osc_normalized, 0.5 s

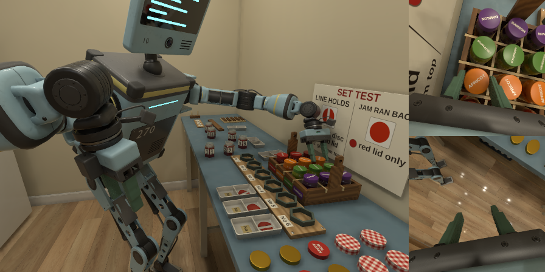R 406 -407 225, 2 19 -98, 99 -10 0, 55. L 717 300 87, 32 -39 -86, -77 -64 1, 46. Base. Camera 706 -630 460, -47 82 -32, 87 49 -1

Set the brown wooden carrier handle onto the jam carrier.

[0.000, 0.000, 0.000, 0.000, 0.000, 0.000, 0.00, 0.002, -0.002, -0.003, 0.000, -0.004, 0.000, -0.12, 0.000, 0.000, 0.000]
